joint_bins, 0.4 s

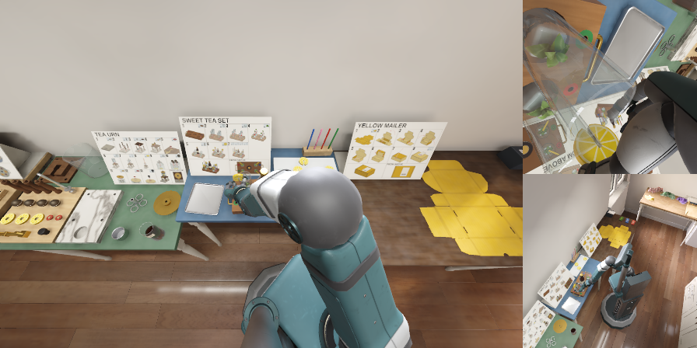R joints -80 37 122 -33 -103, 193 572 129, 70 62 -35, -70 51 -50, 43, tips 15 7 124, 15 86 125, 6 43 74. Torso joints 674. Base. Head 44 57. Camera -10 222 792, 38 38 -84, 70 -71 0

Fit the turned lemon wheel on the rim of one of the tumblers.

128 120 116 171 145 107 129 129 128 128 128 128 128 128 128 128 128 128 128 128 128
